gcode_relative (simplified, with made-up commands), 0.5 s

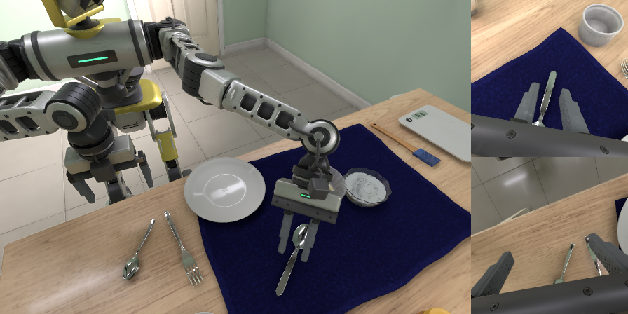R 465 15 90, 0 0 -100, 0 100 0, 110. L 702 306 69, 53 -42 -74, -69 -72 -9, 31. Camera 862 145 525, -66 22 -72, 33 94 -2

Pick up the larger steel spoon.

T2 G91 G1 X0.0 Y-0.1 Z-4.6
